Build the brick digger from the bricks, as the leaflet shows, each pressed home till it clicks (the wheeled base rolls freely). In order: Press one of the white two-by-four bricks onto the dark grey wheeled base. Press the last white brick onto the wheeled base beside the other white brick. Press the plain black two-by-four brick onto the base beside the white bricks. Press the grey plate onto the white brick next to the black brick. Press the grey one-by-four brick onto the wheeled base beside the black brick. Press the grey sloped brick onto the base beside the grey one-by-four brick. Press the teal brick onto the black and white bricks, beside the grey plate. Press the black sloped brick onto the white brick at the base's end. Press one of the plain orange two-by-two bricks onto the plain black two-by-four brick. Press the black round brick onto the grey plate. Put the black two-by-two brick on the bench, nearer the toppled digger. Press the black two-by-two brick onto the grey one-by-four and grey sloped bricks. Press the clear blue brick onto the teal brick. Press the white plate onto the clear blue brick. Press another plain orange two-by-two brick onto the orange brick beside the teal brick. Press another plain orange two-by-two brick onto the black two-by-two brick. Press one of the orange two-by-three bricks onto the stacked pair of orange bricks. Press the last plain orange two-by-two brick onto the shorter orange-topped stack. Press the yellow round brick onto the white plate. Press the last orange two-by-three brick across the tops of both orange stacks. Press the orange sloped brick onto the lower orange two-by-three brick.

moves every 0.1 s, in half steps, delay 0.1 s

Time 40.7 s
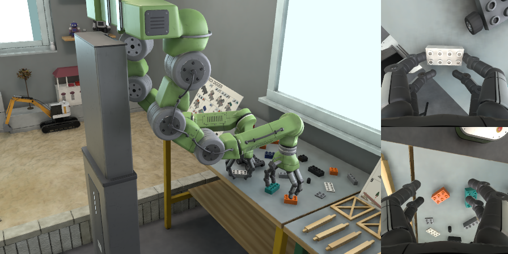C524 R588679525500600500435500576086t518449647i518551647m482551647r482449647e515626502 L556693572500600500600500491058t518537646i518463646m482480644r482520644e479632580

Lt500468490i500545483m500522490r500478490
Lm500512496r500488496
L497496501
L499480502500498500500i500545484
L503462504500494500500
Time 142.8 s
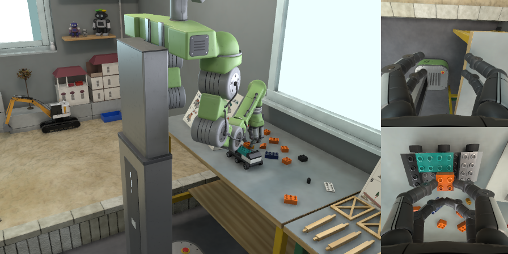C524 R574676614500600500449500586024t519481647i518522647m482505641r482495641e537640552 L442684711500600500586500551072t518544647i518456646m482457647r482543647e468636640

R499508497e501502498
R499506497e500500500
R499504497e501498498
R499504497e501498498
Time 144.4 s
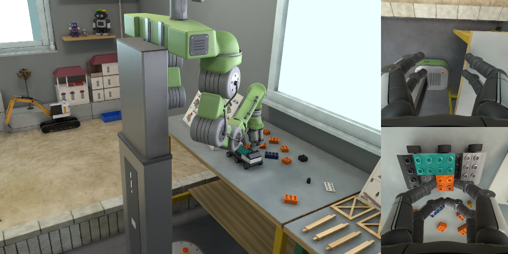C524 R574679614500600500449500586028t519479647i518524647m482507642r482493642e537640550 L442684711500600500586500551072t518544647i518456646m482457647r482543647e468635640

R499496497t500498500i500502500m500502500r500498500
R499488497t500492499i500507499m500513502r500487502
R499482497m500516503r500484503
R498480499t500496500i500504500m500515504r500485504
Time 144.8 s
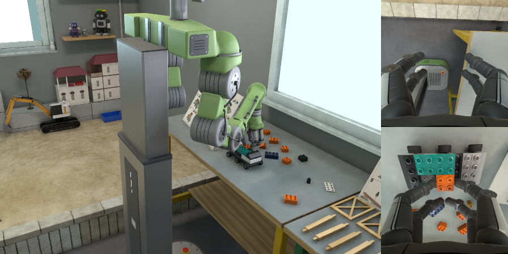C524 R574678614501600500449500586034t519476647i518527647m482510642r482490642e537640550 L442684711500600500586500551072t518544647i518456646m482457647r482543647e468635640

R497484501i500499500m500510502r500490502
R497490501i500497500m500506501r500495501
Ri500497500m500503501r500497501
R499498497
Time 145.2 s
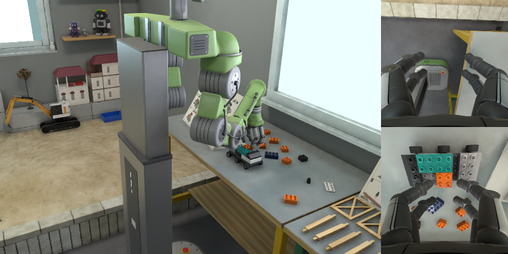C524 R573675614501600500449500586041t519472647i518530646m482526646r482474646e537638551 L442684711500600500586500551072t518544647i518456646m482457647r482543647e468635640

Re499480497
Re499480497
hold
R499498497500498500500t500503500i500498500m500497500r500503500
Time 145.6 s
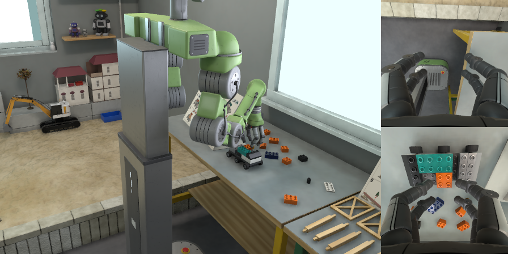C524 R573675614500600500449500586039t519472647i518528646m482527647r482473647e536636551 L442684711500600500586500551072t518544647i518456646m482457647r482543647e468635640

R498498499500484500500t500506500i500495500m500495500r500505500
R498500499500466500500m500495500r500505500
R494500499500444500500t500506500i500496500m500495500r500505500
R491498500500428500500t500506500i500496500m500495500r500505500
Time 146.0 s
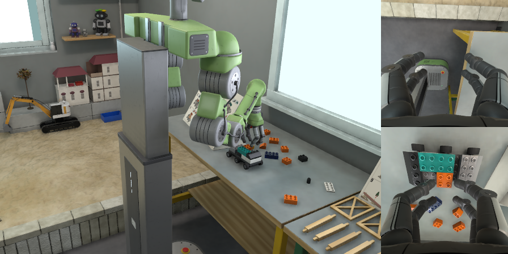C524 R573675614500600500439500579031t519477647i518524646m482523647r482477647e536636551 L442684711500600500586500551072t518544647i518456646m482457647r482543647e468635640

R487500500500416500500t500506500i500496500m500495500r500505500
R486500502500408500500t500506500i500496500m500495500r500505500
R484500501500406500500t500506500i500496500m500495500r500505500
R483498502500406500500t500506500i500496500m500495500r500505500
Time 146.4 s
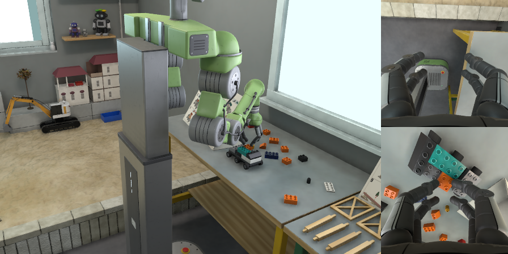C524 R571675615500600500406500533019t519484647i518520646m482518647r482482647e535633550 L442684711500600500586500551072t518544647i518456646m482457647r482543647e468635640

R484500501500410500500i500496500m500495500r500505500
R487500500500418500500i500496500m500495500r500505500e495498497
R491500500500434500500i500496500m500496500r500504500
R496498500502454501500i500496500r500503500
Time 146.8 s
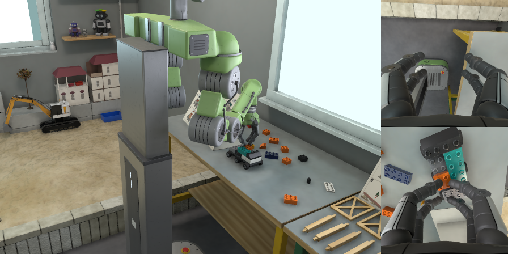C524 R568675616500600500405500469009t519490647i518515646m482512647r482488647e534631549 L442684711500600500586500551072t518544647i518456646m482457647r482543647e468635640

R498500499502476501500i500496500
R499506497i500496500
R497512496
R497518494
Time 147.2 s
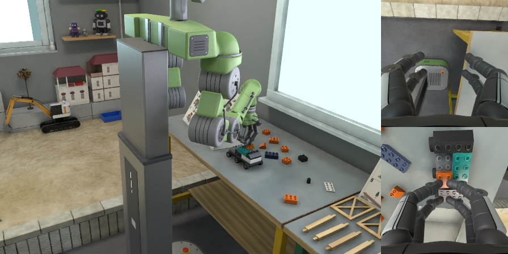C524 R567676616500600500414500449004t519490647i518511646m482510647r482490647e534631549 L442684711500600500586500551072t518544647i518456646m482457647r482543647e468636640

R497524494500500500500
R498526495t499502499i500500502
R499526493t499504499
hold
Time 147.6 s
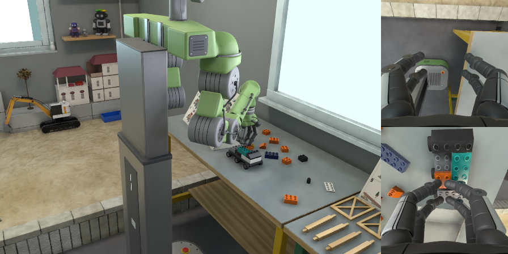C524 R567677616501600501414501449003t519488647i518507644m482510647r482491647e534632548 L442684711500600500586500551072t518544647i518456646m482457647r482543647e468636640

Rt500505498i500504504
R498522495i500507505
R498512495t500504499i500509505e500512500
R498504495i500510506e503510504
